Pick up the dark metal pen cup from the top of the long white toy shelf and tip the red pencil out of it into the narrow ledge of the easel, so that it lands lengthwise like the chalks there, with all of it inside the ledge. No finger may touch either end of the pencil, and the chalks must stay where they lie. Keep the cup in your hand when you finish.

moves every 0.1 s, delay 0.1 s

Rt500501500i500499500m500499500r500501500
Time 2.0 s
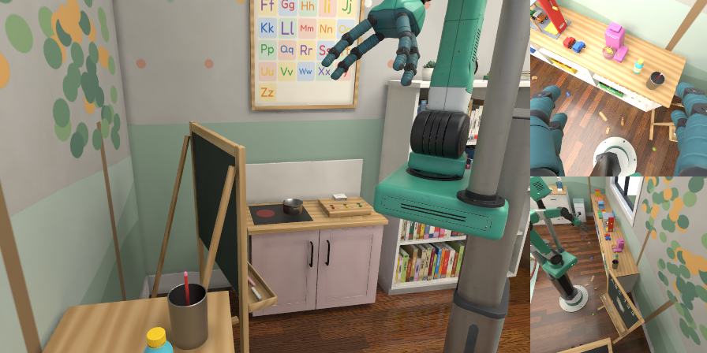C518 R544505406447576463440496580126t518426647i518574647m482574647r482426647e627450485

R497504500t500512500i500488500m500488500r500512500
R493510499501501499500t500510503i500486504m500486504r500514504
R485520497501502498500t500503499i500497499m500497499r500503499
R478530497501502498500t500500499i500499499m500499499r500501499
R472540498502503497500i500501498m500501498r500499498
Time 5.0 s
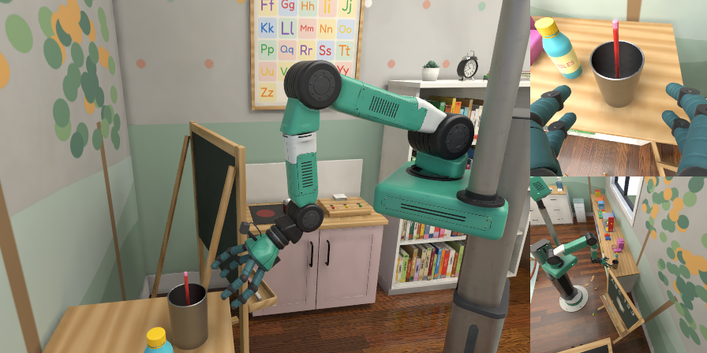C518 R478627427424560475469500595107t518438647i518562647m482562647r482438647e527513443

hold
R495505498
R489510496
R482516493
R476521492
R473524491
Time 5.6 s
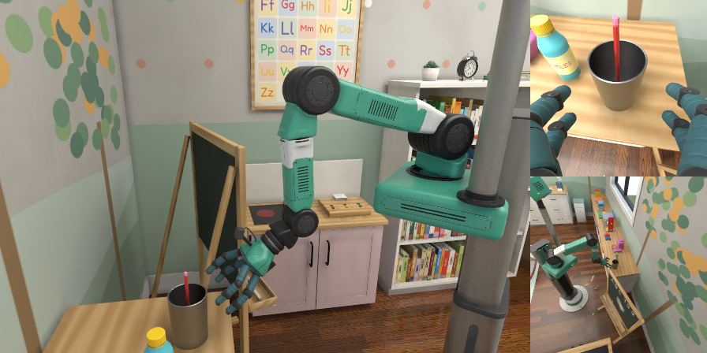C518 R473631425424560475469500595107t518438647i518562647m482562647r482438647e526517442

R473524491
R474522491
R477519492
R484514495
R490510497
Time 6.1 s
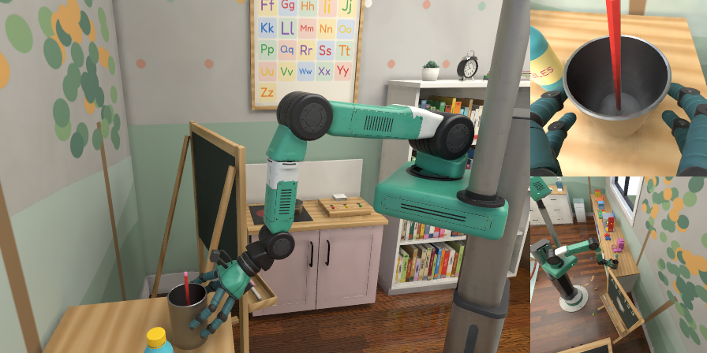C518 R459643421424560475469500595107t518438647i518562647m482562647r482438647e523531441

R495505498
hold
hold
hold
Rt500508500i500495500m500495500r500505500
hold
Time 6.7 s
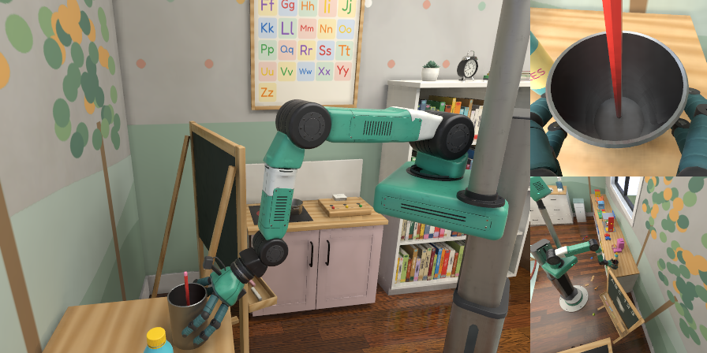C518 R457645420424560475469500595107t518438647i518562647m482562647r482438647e522534441

Rr500505500
Rt500501500i500495500m500495500r500505500
Ri500495500m500495500r500505500
Ri500495500m500495500r500505500
Rt500502500i500495500m500495500r500505500
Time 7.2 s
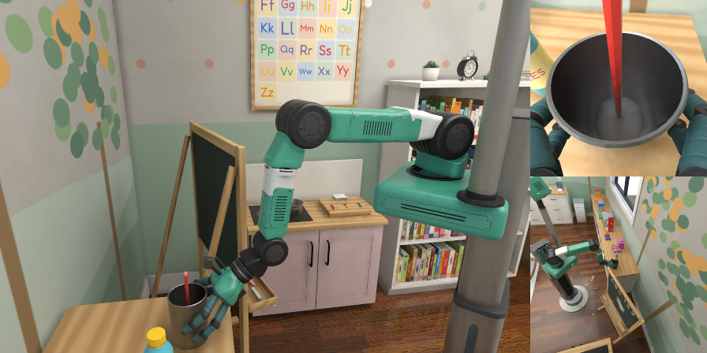C518 R457645420424560475469500595092t518445647i518554647m482554647r482446647e522534441

Rt500503500i500495500m500495500r500505500
Rt500504500i500495500m500495500r500505500
Rt500504500i500495500m500495500r500505500
Rt500503500i500495500m500499500r500501500
Rt500503500i500501500m500501500
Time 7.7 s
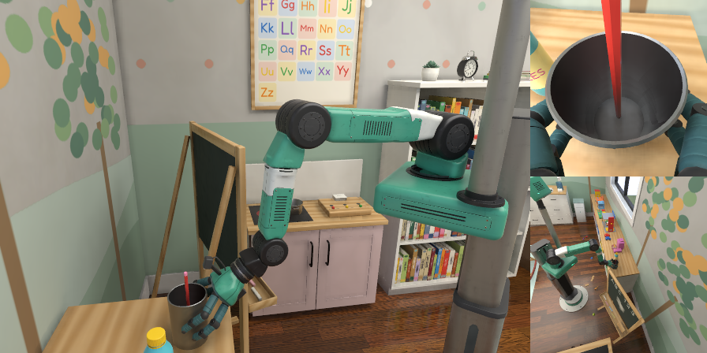C518 R457645420424560475469500595082t518450647i518548647m482549647r482451647e522534441

Rt500499500i500499500m500499500
Rt500507500i500488500m500487500r500513500
Rt500515499i500476498m500475498r500524498
Rt500520498i500469496m500469496r500531496
R500497501
R501492501502501500500
R502484502504500499500
R505478503507499497500
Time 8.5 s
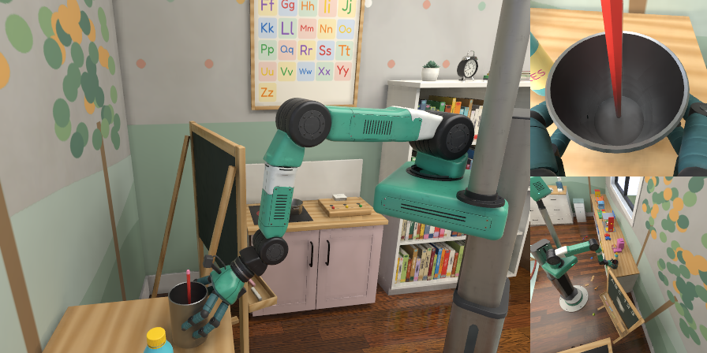C518 R457643420424561477470498595077t518453646i518546647m482547647r482453647e523530441

R510475510510498496500
R519476517512496496500
R527480525512494496500
R535487533512493496500
R539496537511492496500
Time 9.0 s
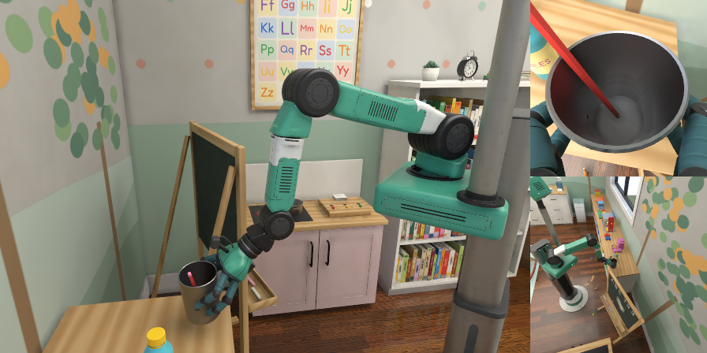C518 R467632429430570484462483591077t518453646i518546647m482547647r482453647e526513445

R541502539510491497500
R540506539509492498500
R540508539509492498500
R540509539509492498500
R539510540509492499500
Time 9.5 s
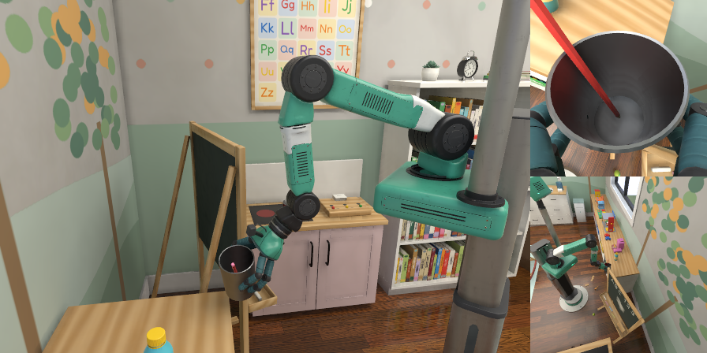C518 R489634450436576487448469579077t518453646i518546647m482547647r482453647e524512459

R537512540509492499500
R535513542510493499500
R533514544510493499500
R530515545510493500500
R527516546511493500500
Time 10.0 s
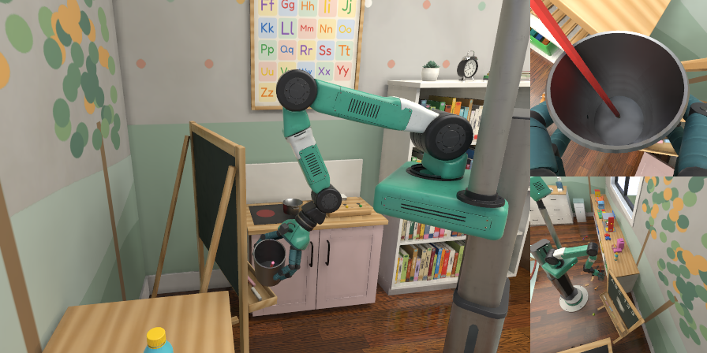C518 R507640470438578492438458566077t518453646i518546647m482547647r482453647e521519477

R523517549511494500500
R518517550512494501500
R514517552512493501500
R508517553513493501500
R501516553514493502500
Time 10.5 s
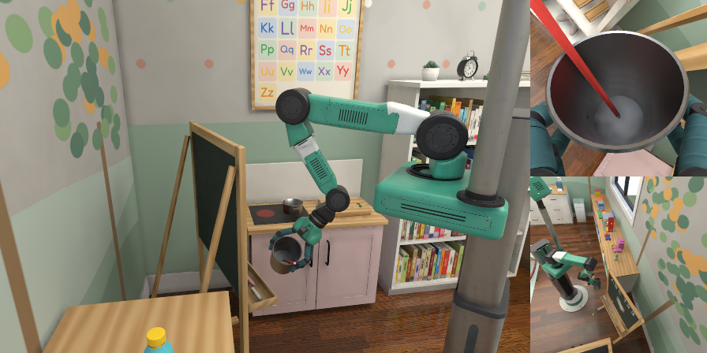C518 R518650499438578501431444546077t518453646i518546647m482547647r482453647e528534515

R494516552514493502500
R487517552514492502500
R479516550514492503500
R473515546515492504500
R467514541514492504500
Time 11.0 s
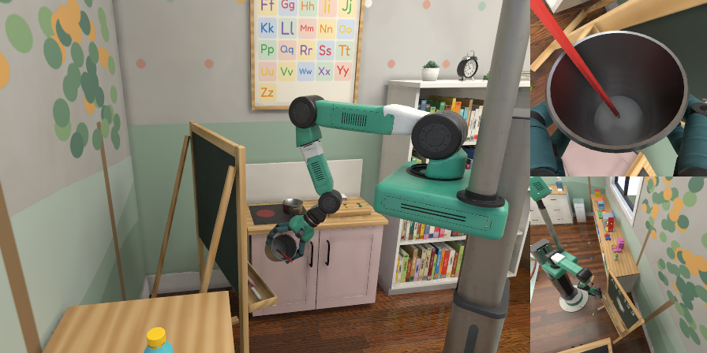C518 R512659527433574512429432519077t518453646i518546647m482547647r482453647e539541532

R462514538514492505500
R461516534515492505500
R461519529516492506500
R467521522515494507500
R477522514513496506500
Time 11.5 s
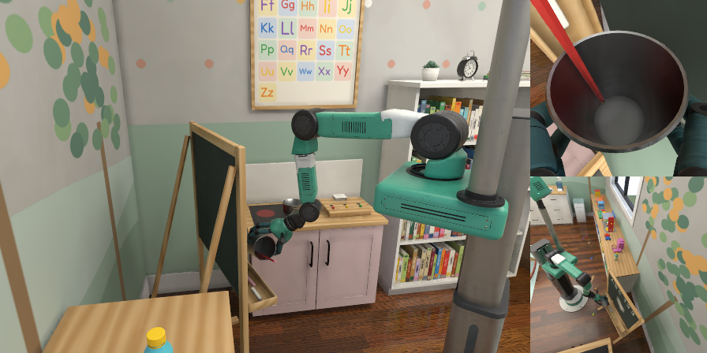C518 R494667544425564519434425492077t518453646i518546647m482547647r482453647e540551533

R488519507511498505500
R495514502508499504500
R499508499505500502500
R500503499
hold
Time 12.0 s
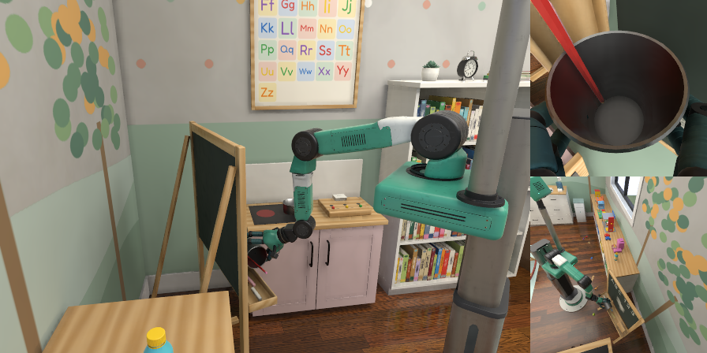C518 R487675549420554526441424475077t518453646i518546647m482547647r482453647e540566531

hold
hold
R500501498504500503500
R500503496509501505500
R500506493512502506500
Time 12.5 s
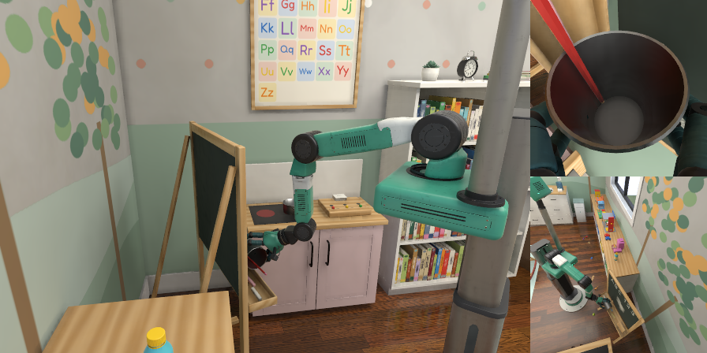C518 R487676548419551529442423472077t518453646i518546647m482547647r482453647e540567530

R500506492515503507500
R502506491516503508500
R503505491515502507500
R503504492514501506500
R503503493513501506500
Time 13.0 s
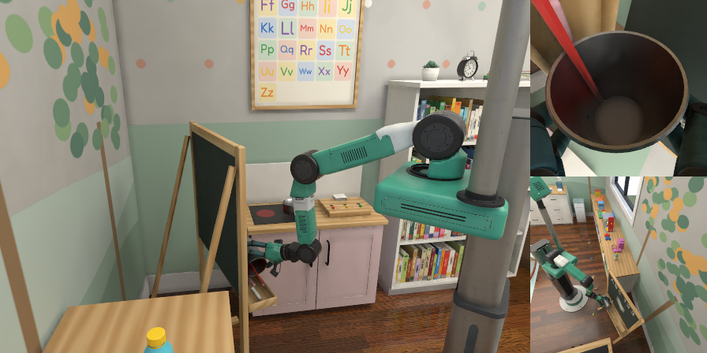C518 R488678544415529544451427452077t518453646i518546647m482547647r482453647e538585519

R503501494511500505500
R503499495509500504500
R501498497507500503500
R499498501506500503500
R497498507505500503500
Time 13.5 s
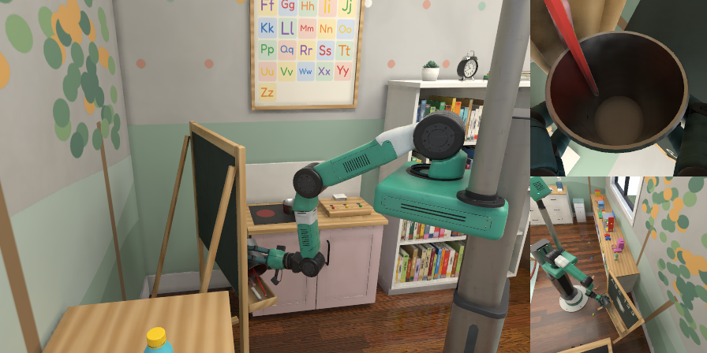C518 R488678542413516547455432442077t518453646i518546647m482547647r482453647e540591514

R496499513503499502500
R493499518
R491500522501499500500
R490500525500498500500
R490500526
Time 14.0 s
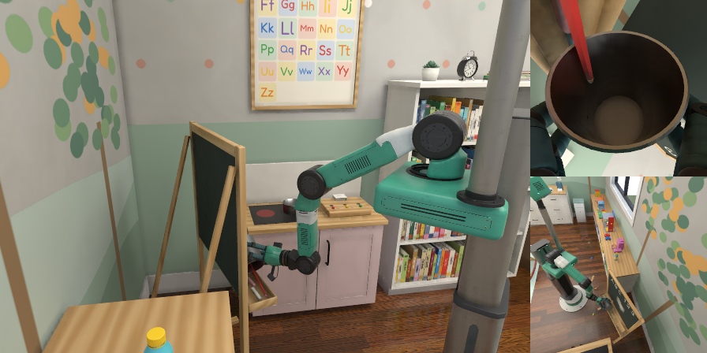C518 R485677551412512547458434438077t518453646i518546647m482547647r482453647e544594518

R489500525500499500500
R489500523500499499500
R489499523500498499500
R489496522
R490494520
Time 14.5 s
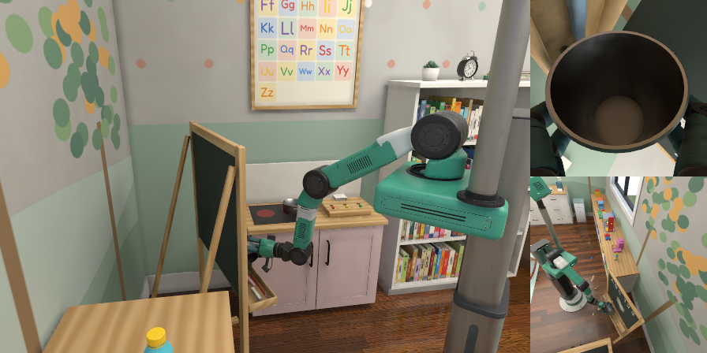C518 R479677564411513544459434437077t518453646i518546647m482547647r482453647e549596524

R492492516
R495494510
hold
hold
hold
R502491501497500499500
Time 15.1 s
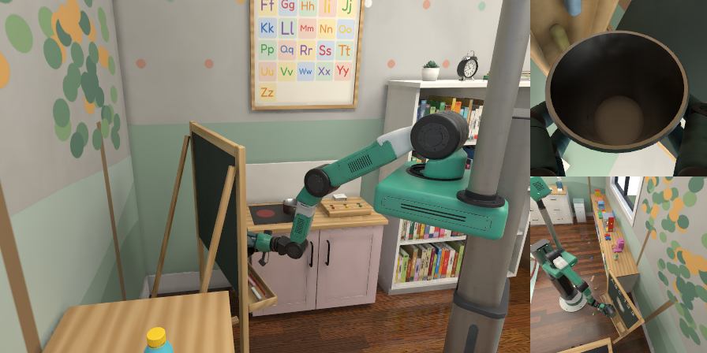C518 R476675570411513544459434437077t518453646i518546647m482547647r482453647e551595526

R504482503493502497500
R507473505486505493500
R511470505478507490500
R513469507473509489500
R514474507471510489500
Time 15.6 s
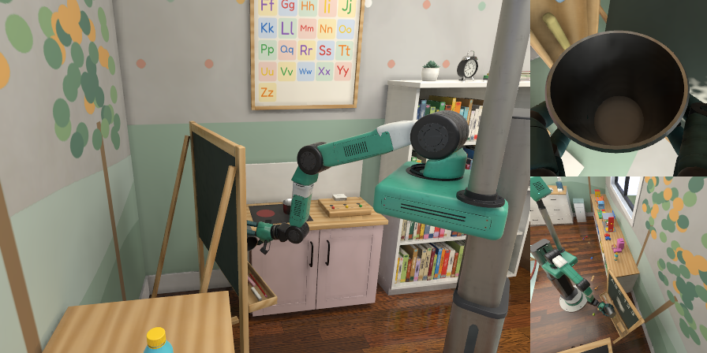C518 R479666571416529545450427453077t518453646i518546647m482547647r482453647e544573533

R513477507471511490500
R512480507470511492500
R512482507469511493500
R512483508470511494500
R511486507473510495500
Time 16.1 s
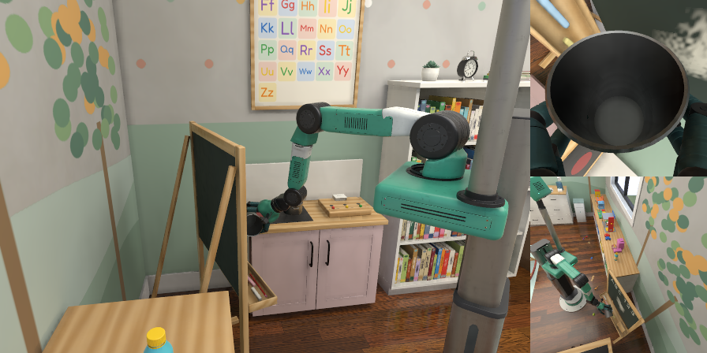C518 R486655575430563534434425506077t518453646i518546647m482547647r482453647e545543539

R509489506475509496500
R508491506477508498500
R507491506479508499500
R507492505479508499500
R506492505478508500500
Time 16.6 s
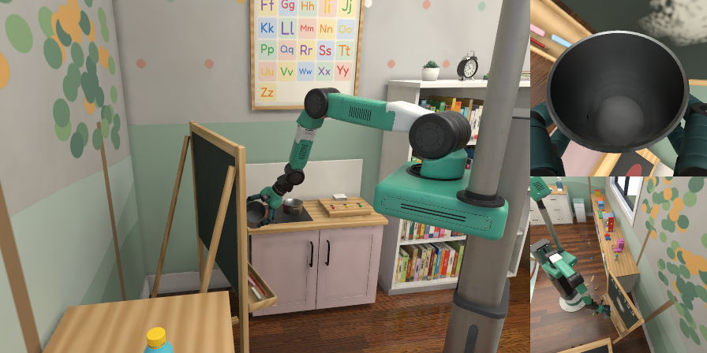C518 R491650577438577513435440548077t518453646i518546647m482547647r482453647e552533544

R507493505476508501500
R508494504475509502500
R508494504473510503500
R507494504471510504500
R506495504471510505500
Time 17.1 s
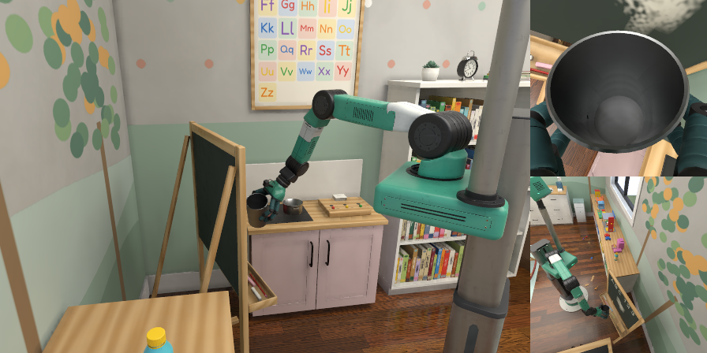C518 R495645579435575486449470581077t518453646i518546647m482547647r482453647e561538553

R505496503474509505500
R503498501480507505500
R501499501487505504500
R500499500493503502500
hold
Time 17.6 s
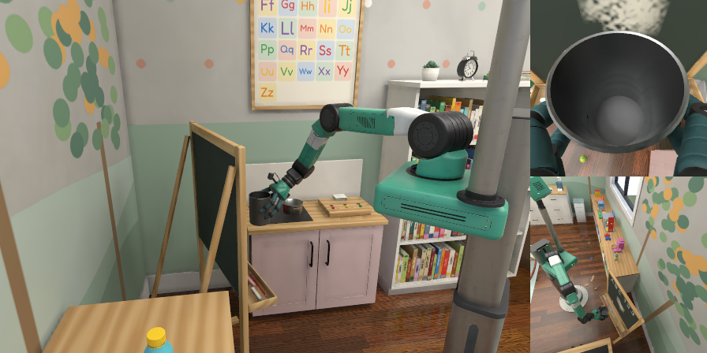C518 R497644580427561470461498592077t518453646i518546647m482547647r482453647e567548556

R500500500
hold
hold
hold
hold
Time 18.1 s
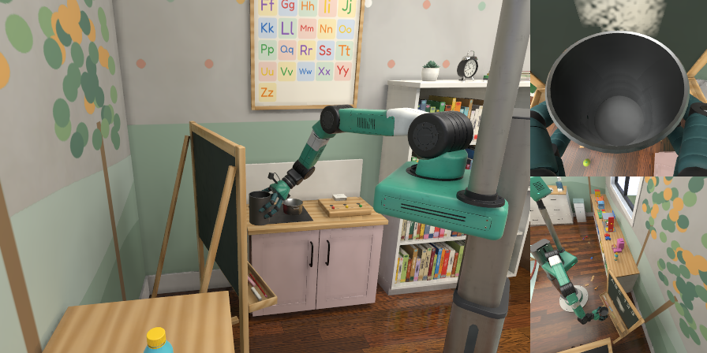C518 R497644580426560469462500592077t518453646i518546647m482547647r482453647e567548556

hold
hold
hold
hold
hold
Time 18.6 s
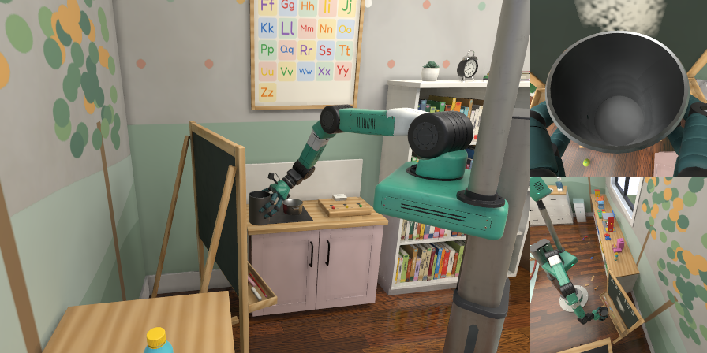C518 R497644580426560469462500592077t518453646i518546647m482547647r482453647e567548556

hold
hold
hold
hold
hold
hold
hold
hold
hold
hold
hold
hold
hold
hold
hold
hold
hold
hold
hold
hold
hold
hold
hold
hold
hold
hold
hold
hold
hold
hold
hold
hold
hold
hold
hold
hold
hold
hold
hold
hold
hold
hold
hold
hold
hold
hold
hold
hold
hold
hold
hold
hold
hold
Rt500518499i500471494m500471495
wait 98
done
